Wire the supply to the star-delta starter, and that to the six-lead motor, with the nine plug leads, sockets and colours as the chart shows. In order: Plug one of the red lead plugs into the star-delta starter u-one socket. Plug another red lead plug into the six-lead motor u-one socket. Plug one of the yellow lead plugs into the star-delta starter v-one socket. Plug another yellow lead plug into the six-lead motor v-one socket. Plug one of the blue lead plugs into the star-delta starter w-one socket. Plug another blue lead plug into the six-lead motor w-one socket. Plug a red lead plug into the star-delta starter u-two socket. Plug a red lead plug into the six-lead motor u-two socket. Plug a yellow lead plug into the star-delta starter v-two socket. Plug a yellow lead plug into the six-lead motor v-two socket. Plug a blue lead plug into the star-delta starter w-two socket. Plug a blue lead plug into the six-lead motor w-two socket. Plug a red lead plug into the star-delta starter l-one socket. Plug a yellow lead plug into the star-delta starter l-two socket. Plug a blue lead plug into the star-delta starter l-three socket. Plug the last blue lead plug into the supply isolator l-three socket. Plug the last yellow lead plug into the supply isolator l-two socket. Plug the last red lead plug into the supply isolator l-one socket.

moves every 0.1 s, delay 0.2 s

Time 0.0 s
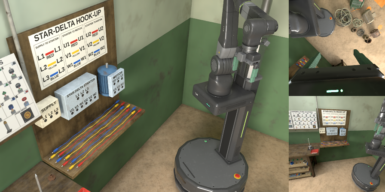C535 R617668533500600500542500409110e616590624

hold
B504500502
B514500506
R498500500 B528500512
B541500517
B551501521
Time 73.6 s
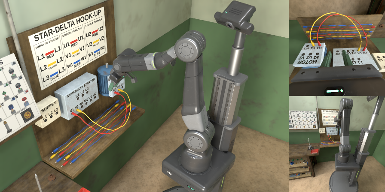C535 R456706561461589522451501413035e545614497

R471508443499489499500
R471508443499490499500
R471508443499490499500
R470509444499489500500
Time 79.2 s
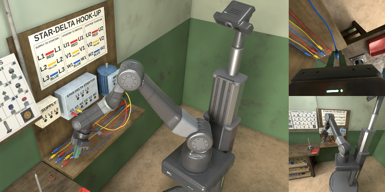C535 R413768500466592482548500412011e490642492

R517430497499519502500
R518430499499519503500
R519431502499518503500
R520434509500516502500
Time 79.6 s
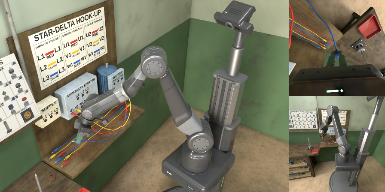C535 R420738498459591492520501402011e514625487

R521437516500515501500
R523440523500513501500
R525442530500510501500
R526444534500509501500
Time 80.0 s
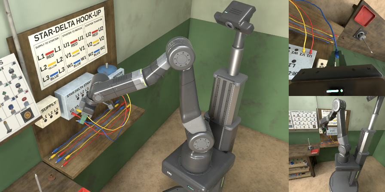C535 R429709502455589503495500400011e537616487

R526445535500510501500
R526445535501510501500
R526444535501509501500
R525445534501509501500
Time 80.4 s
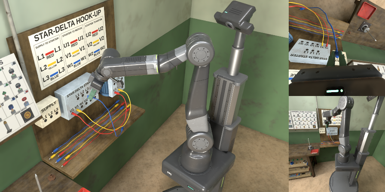C535 R440684516454588509480500402011e554613488

R524447532500509501500
R516455521500510501500
R507467507501511501500
R497488491501511500500
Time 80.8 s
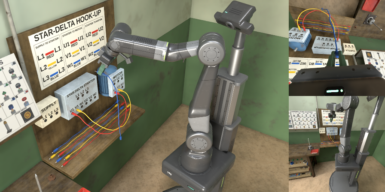C535 R451660531454587516466500406011e564612487

R491507482500510499500
R489529480499508499500
R491546484498506498500
R497558493498503497500
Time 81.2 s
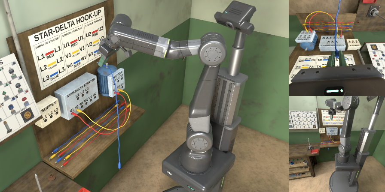C535 R451653529457587524451500413011e563612487

R501564500497502496500
R501565505497501496500
R498564509498501496500
R491560514498501497500
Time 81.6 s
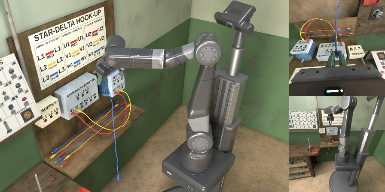C535 R449677526463590524446500416011e559612488

R484556520498501498500
R478552526
R474548529500500499500
R472544530
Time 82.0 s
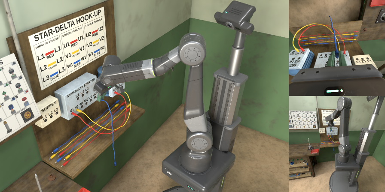C535 R445704532468592521444500417011e543614491

R472540529500500500500
R475532525
R478524520
R483515514
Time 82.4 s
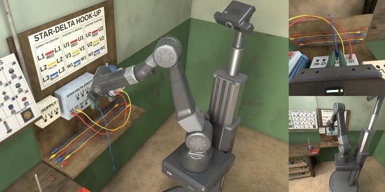C535 R433725545470593520444500417011e521622498

R487508509
R491504506
R495502503
R498500501
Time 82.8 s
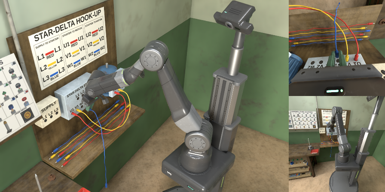C535 R425733552469593521444500417011e511628503

hold
hold
hold
R498499502
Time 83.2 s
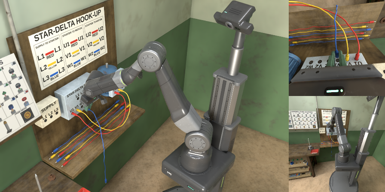C535 R423734553469593521444500417011e509629504

R495499504
R493500504
R493500504
R494499504500499501500
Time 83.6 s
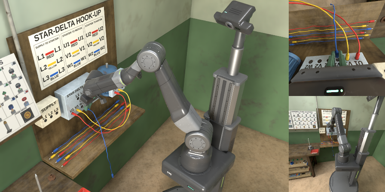C535 R422734554469593521444500417011e508629504

R493499505
R493499505
R492499505
R491499506
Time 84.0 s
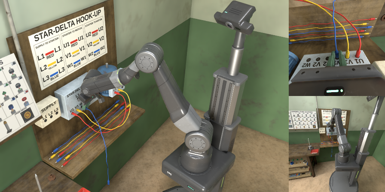C535 R419734555468593520445499416011e506631505

R492499505
R493499505
hold
hold
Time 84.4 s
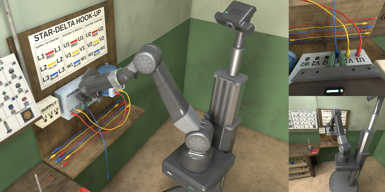C535 R418734556470593519445499416011e504632506

hold
hold
R497499502
R500499501502501502514
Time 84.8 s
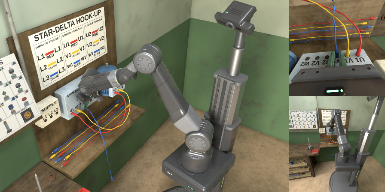C535 R417734556470594519445499416011e504632507

R500499501502500502508
R500499501501500501500
hold
hold
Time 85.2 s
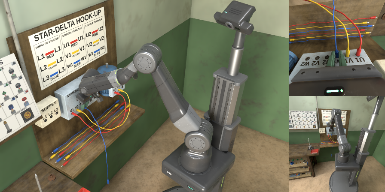C535 R417734557469593520445500416017e505632506

hold
hold
R501499499500500501504
hold
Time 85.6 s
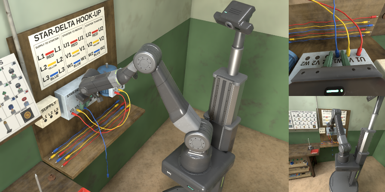C535 R417734557469593520445500417025e505632506

R501499500500500500500
R501499500
R503495498
R506489496
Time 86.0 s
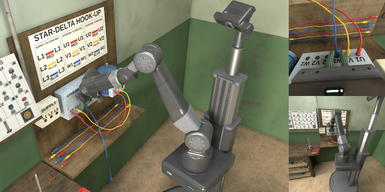C535 R417734557468593520445499417019e505632506

R513484493499502500500
R522482490496504500511
R535482485493506501500
R547486481490508501500
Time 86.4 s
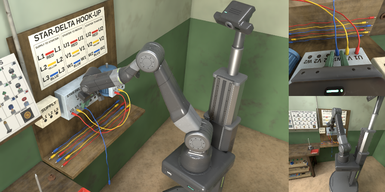C535 R420730555469593520444499417019e509629505

R555493478487511500500
R558501478485514500500
R555510480484515500500
R551518483482516501540
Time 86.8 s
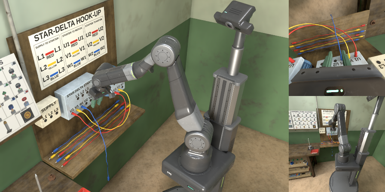C535 R439724548469595511434487426030e525620501

R545527486480518501540
R541533489479519501539
R538535490478519501500
R537536491478519501500
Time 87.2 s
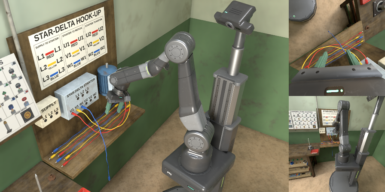C535 R461732540468594493419469450070e536617500

R537537492479519500500
R535537492479519501500
R529541493479518501500
R520546495479518501500
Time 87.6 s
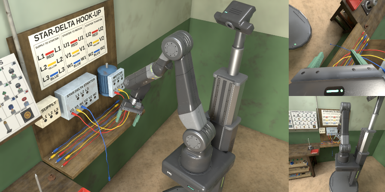C535 R477748537462588473410457488090e534619511

R509552498480518501500
R499558501481518501500
R493562503481518501500
R490564504481518501500
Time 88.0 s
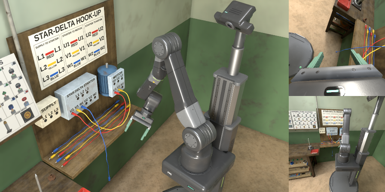C535 R486768535450576459413458527090e524632536

R488564504481517501500
R487564504481517501500
R485564504482516501500
R481563503484515501500
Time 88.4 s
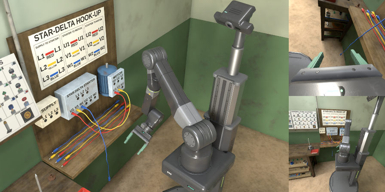C535 R481796537437563454426470560090e513665565

R476561502487513501500
R472559501489510501500
R468558500491508501500
R466555499493508500500
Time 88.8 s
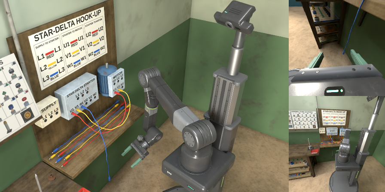C535 R473824538426550455442487580090e508701578

R468549499494507500500
R473542500495505500500
R480530500497503500500
R487518500498502500500
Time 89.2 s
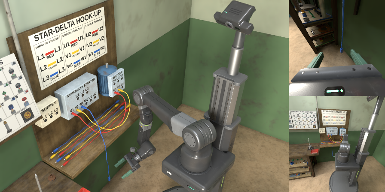C535 R460848538421544458452497588090e500729574

R493507500
hold
hold
R500500499
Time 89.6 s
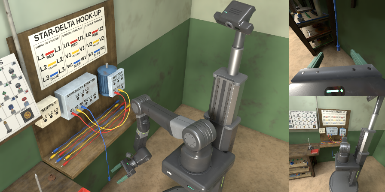C535 R454858538419542459455501589090e497739570

R499500499500500500460
R491502498501501501500
R483504497
R482503495
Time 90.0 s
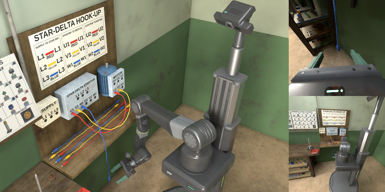C535 R453858539419542459455501589087e497739570

R485501493
R490500495
R495499497
R498499498
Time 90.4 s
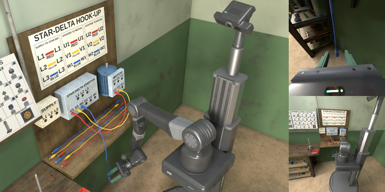C535 R446859536419542460456500590050e493740566

hold
hold
R501500500500500500460
R501500500500500500460
R500499500500500500460
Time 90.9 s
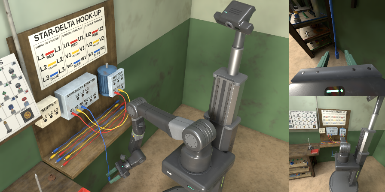C535 R445859536418542460456500590050e491740565

R500499499500500500462
hold
hold
hold
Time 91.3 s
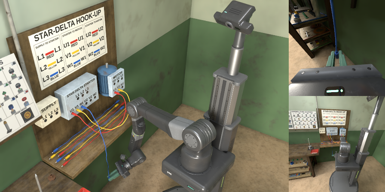C535 R445859536418542460456500590012e492740565

hold
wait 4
R499500500
hold
R500500499
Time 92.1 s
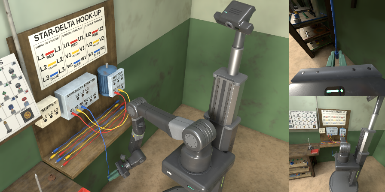C535 R445859536418542460456500590011e492740565

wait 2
R505494498502499500500
R511486497503498500500
R519475497505496499500
R528465496508493499500
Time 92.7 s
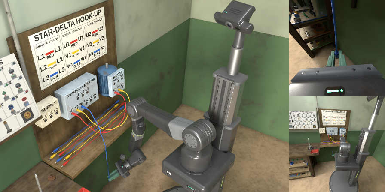C535 R445859536419542460455499589011e492739565

R535456494510491500500
R539450493511490500500
R540447496512489499500
R539445500514487499500
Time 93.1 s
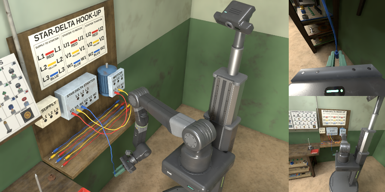C535 R457844534423548458448489585011e495723570

R536444506517485499500
R534444510519483498500
R533444513520482498500
R532443514521482498500
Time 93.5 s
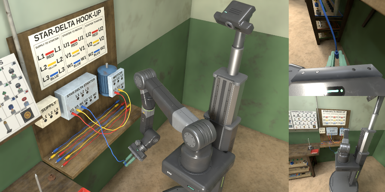C535 R474821534431558456433473569011e504694573

R532443514521482498500
R532443514521482498500
R532443515521482498500
R530443517521482498500
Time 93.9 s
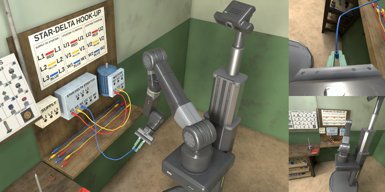C535 R488796541444573460418458539011e516659562

R525444521522482498500
R519445525522481498500
R511446531522481498500
R504446537522482498500
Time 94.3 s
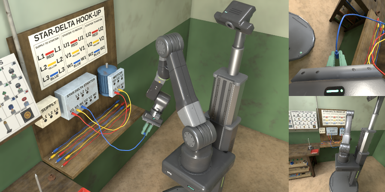C535 R501772549455585472412453501011e532631539

R500447540523482498500
R498448542523481498500
R496449542522481498500
R494453541522482499500
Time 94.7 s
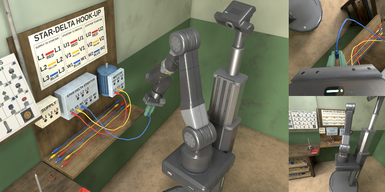C535 R504748564463592490416462462011e544618518

R486466539520484499500
R476479538518486499500
R465496537516487499500
R459507533514489499500
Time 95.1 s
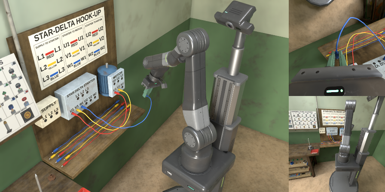C535 R501729582465593510430481432011e549616509

R460513527510492500500
R465513522507495500500
R475511516505497501500
R483508510
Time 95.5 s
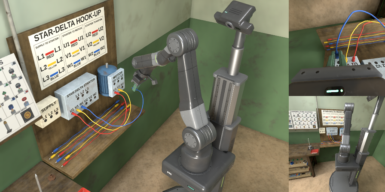C535 R484731597464591522442497418011e539620518

R490505505
R494503503
hold
hold
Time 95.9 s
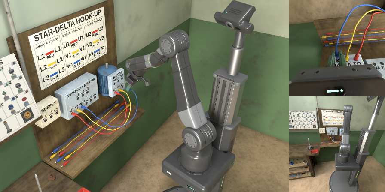C535 R476734603463589525445500417011e532624524

hold
hold
R497500502500500499500
R493500504
R492500505
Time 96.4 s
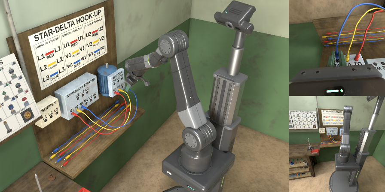C535 R475735603463589525444500417011e532624524

R493499504
R493499503
R491500505
R492500505500500500500
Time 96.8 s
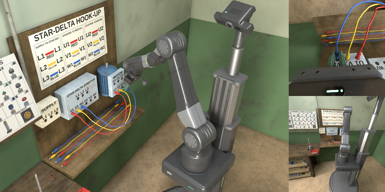C535 R473735605464590524445500417011e530625526

R491500505
R490500506
R492500505
R491500505
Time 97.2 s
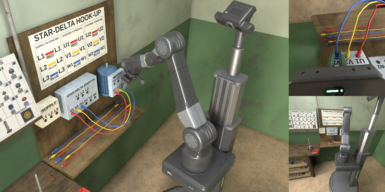C535 R470735607464590524445500417011e528627528

hold
hold
R495500503
R498499500502500502515
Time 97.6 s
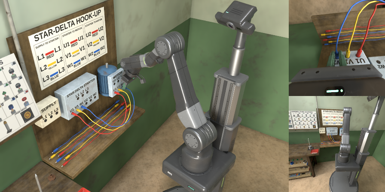C535 R470735607465591523445500417011e527627528

R499499500501500502507
R499499500501500501500
hold
hold
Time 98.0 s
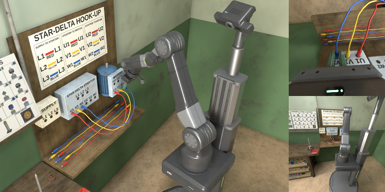C535 R470735607464590523445500417013e528627528

hold
R501498498
R502495497
R504489495
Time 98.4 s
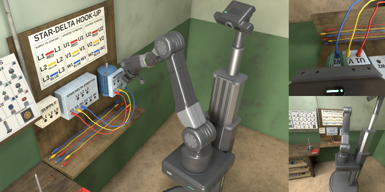C535 R470735607464590524445500417018e528627528

R505480489
R504471482500500500517
R501463472
R497459464
